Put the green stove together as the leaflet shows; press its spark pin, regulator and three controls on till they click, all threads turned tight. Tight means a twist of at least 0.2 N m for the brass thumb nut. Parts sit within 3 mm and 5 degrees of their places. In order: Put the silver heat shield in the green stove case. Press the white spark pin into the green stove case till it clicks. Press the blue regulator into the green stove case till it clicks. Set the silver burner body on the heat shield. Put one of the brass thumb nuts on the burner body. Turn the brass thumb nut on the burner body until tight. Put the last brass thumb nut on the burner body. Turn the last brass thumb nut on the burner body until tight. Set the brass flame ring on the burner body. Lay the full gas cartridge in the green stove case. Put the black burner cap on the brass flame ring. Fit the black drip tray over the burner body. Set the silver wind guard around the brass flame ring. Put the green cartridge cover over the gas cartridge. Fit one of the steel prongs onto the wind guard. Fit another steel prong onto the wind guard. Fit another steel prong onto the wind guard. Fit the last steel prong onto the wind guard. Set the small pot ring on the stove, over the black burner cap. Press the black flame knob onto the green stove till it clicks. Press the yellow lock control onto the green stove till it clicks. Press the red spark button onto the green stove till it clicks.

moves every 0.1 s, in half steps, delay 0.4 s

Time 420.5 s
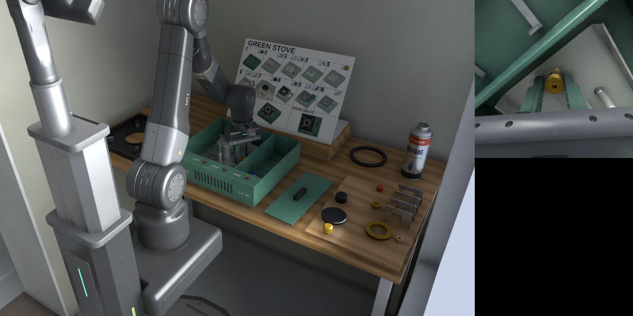C533 R501700555500600500414500449028e465565518

R500500500500404500500
R499500498500404500500
R499498498500422500472
R499498498500456500500
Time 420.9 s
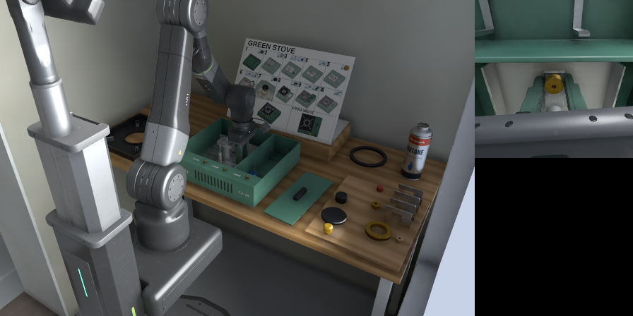C533 R501700555500600500468500405028e465565518

R500498500501484502500
hold
R502500499502500499500
hold
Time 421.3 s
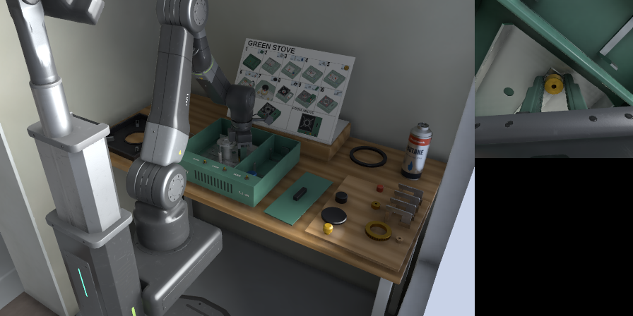C533 R501700555500600500521500402025e465565518

hold
R499500498
hold
hold
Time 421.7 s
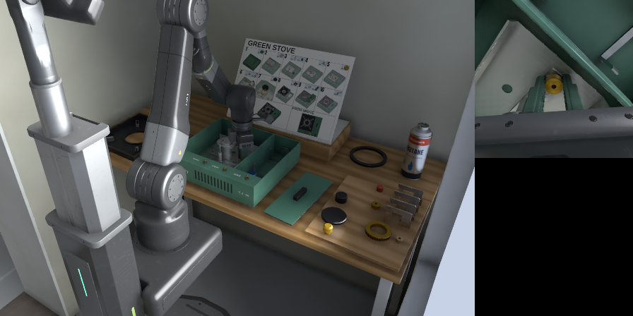C533 R501700555500600500524500403023e465565517

R499500498500534500500
R499500498500566500500
R499500498500580500500
R499500498500582500500
R499500498500582500500
R500500500500580500500
R499498498500474500500
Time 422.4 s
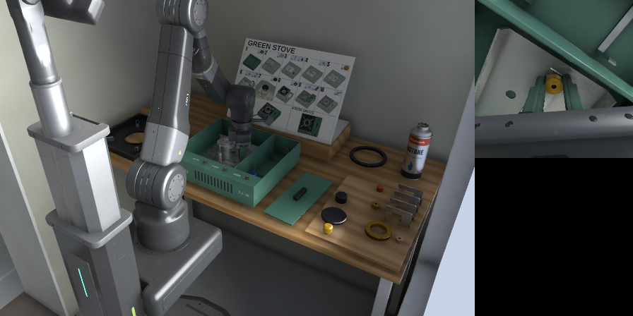C533 R501700555500600500494500400023e465565517

hold
hold
hold
hold
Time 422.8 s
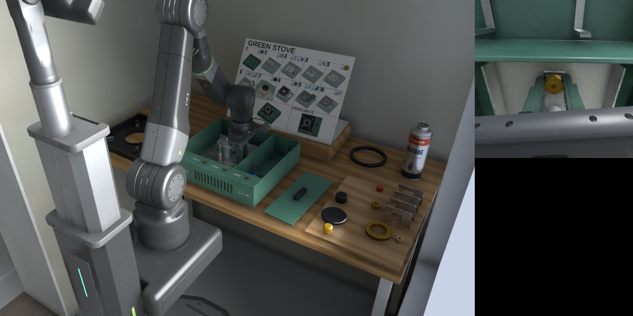C533 R501700555500600500448500415025e465565517

R499500498500508500500
R499500498500516500500
R499500498500518500500
R501500497500518500500
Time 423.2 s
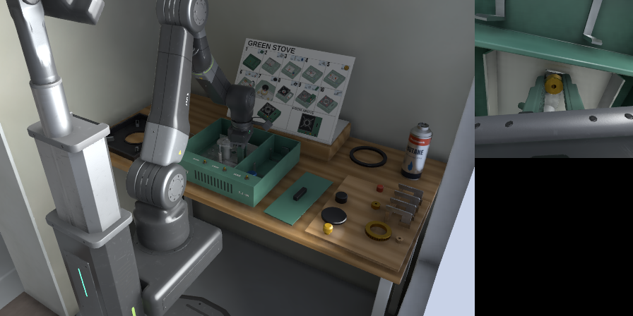C533 R501700555500600500471500404023e465565517

R501500497500514500500
hold
hold
R499500498500506500510
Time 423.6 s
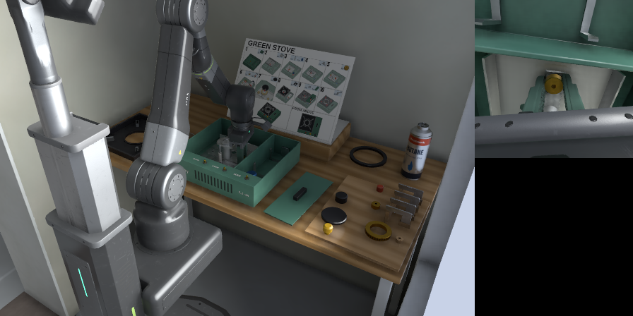C533 R501700555500600500463500407023e465565517

R499500498500506500507
hold
hold
hold
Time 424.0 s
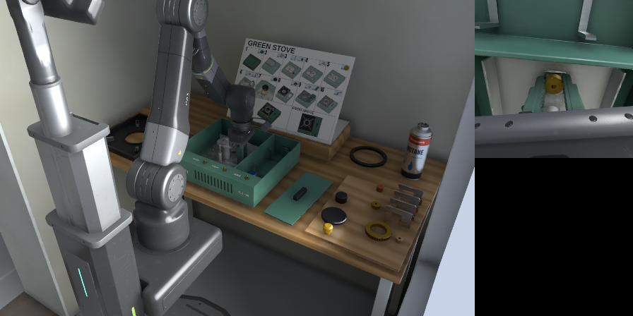C533 R501700555500600500461500408024e465565517

R500498500500502500500
hold
hold
hold
R501480497
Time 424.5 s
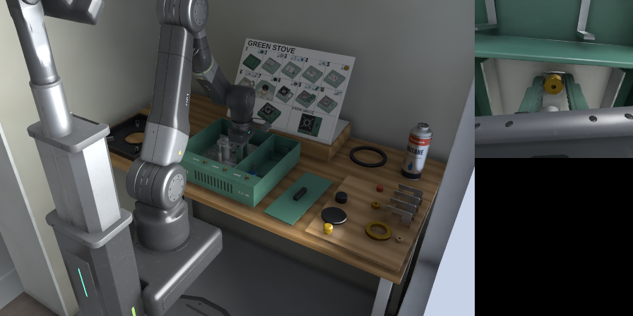C533 R501700555500600500459500409031e465565517

R501456497
R504420495
R512398490500500500512
R544406472
